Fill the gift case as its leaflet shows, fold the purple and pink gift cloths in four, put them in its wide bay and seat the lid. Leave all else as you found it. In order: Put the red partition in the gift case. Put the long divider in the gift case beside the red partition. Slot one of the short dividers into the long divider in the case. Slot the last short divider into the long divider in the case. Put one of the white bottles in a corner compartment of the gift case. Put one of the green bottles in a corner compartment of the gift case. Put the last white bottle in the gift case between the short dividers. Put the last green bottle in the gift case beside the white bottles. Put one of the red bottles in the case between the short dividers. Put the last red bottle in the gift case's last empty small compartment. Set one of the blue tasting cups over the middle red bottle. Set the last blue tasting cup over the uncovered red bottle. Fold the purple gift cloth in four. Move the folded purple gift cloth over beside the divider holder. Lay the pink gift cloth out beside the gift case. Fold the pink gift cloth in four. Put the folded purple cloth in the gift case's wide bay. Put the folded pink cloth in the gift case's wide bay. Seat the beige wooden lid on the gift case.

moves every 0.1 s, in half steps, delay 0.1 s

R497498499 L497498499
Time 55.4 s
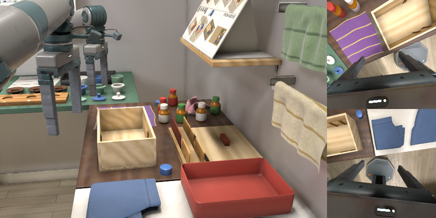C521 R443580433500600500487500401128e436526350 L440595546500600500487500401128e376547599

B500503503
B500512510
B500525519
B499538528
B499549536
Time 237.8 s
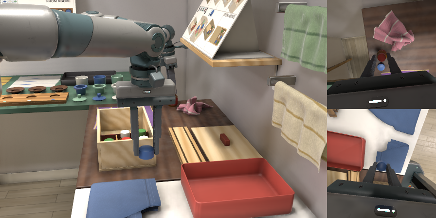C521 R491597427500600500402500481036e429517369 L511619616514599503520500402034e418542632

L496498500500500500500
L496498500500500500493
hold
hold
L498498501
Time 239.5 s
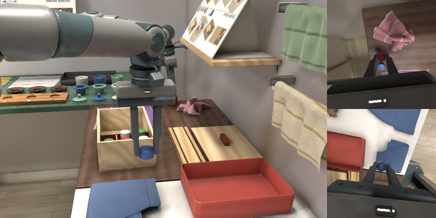C521 R491597427500600500402500481036e429517369 L511619616514599503520500402029e418542632

L491454494
L482448486
L468446468
L452446454
L439446441
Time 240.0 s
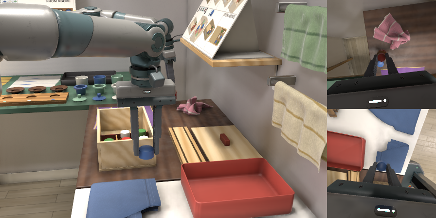C521 R491597427500600500402500481036e429517369 L509611614514599503520501402029e416537633

L430448431
L426448424e477462517
L422450421
L422450421
L424452420
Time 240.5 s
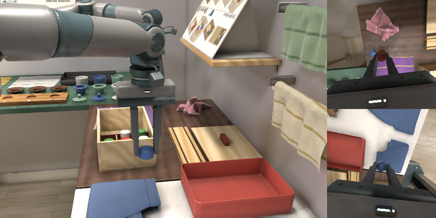C521 R491597427500600500402500481036e429517369 L496601601515599504520501402029e411530638

L428456415
L434462410
L440472398
L448482388e530478465
L456490381e539480454
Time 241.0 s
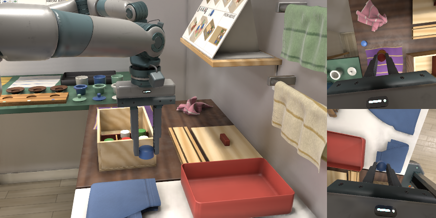C521 R491597427500600500402500481036e429517369 L483593584515599503520501402029e409525638

L460494376e546480445
L463498374e550486437
L462498373e553488431
L465498373e553488426
L463498374e553486419
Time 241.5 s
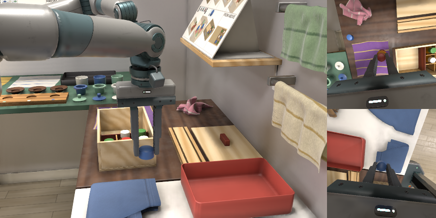C521 R491597426500600500402500481036e429517369 L475592559514599504520501402029e418520628

L465496373
L463496374
L463496374
L463498374
L463498374e544492397
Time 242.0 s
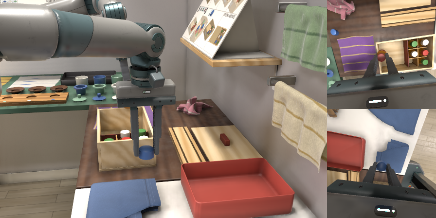C521 R491597426500600500402500481036e429517369 L468592534514599504520501402029e428517611

L463498374e538488396
L463498374
L464498376
L466500382
L469502392
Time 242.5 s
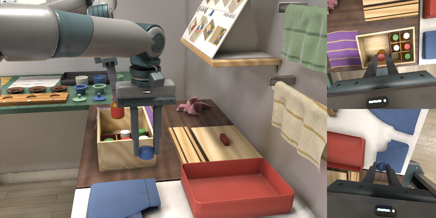C521 R491597426500600500402500481036e429517369 L461592509514599504520501402029e435515589

L473504413
L479506433
L485506457
L491504475
L495502489498500501500
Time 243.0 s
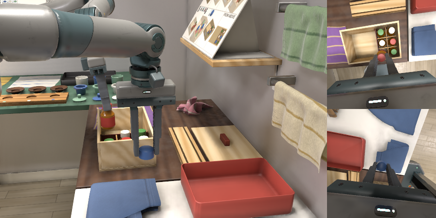C521 R491597426500600500402500481036e429517369 L457593492514599504520501402029e438515573

hold
hold
hold
hold
L498500501
L498504501
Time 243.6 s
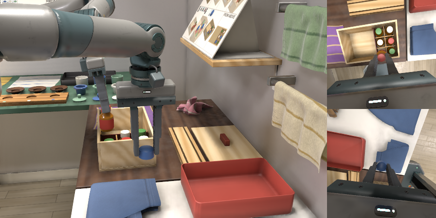C521 R491597426500600500402500481036e429517369 L456594490513599503520500402029e439516572

L498508501
L499510503499500498500
L499512503
L498512501
L498512501
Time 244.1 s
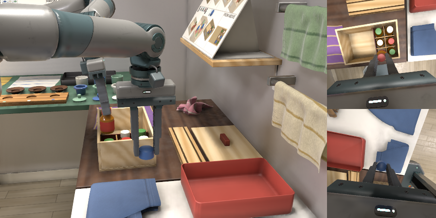C521 R491597426500600500402500481036e429517369 L457596490514599503520500402029e439517572

L498512501e502506496
L497514502e502506496
L497514502
L497514502
L498512501
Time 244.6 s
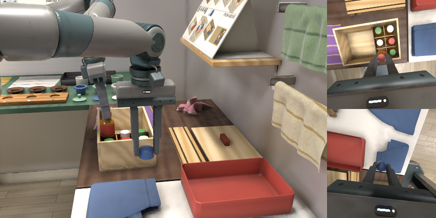C521 R491597426500600500402500481036e429517369 L457599490514599503520500402029e439518572

L498512501
L498512501
L497512502
L497514502
L497514502
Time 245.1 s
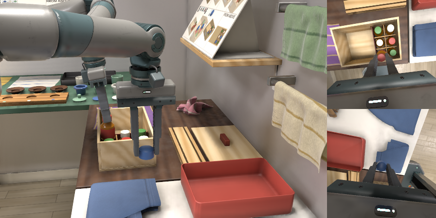C521 R491597426500600500402500481036e429517369 L457602490514599503520500402029e440520572

L498514501
L498512501
L498512501
L498512501
L497512502
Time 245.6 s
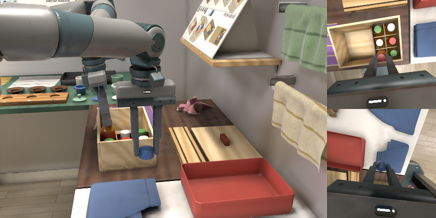C521 R491597426500600500402500481036e429517369 L457605490514599502520500402029e440522572

L497512502
L497512502
L498514501
L498514501
L498514501
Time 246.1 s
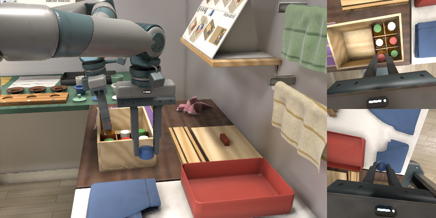C521 R491597426500600500402500481036e429517369 L457608490514599502520500402029e441524572

L498512501
L497512502
L497512502
L497514502
L498512501
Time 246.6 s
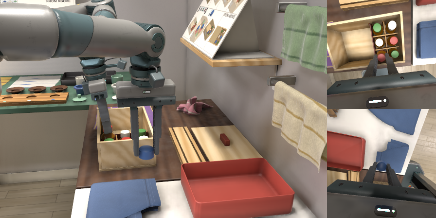C521 R491597426500600500402500481036e429517369 L457611490514599503520500402029e441526571

L498512501
L498512501
L498514501
L498514501
L497514502
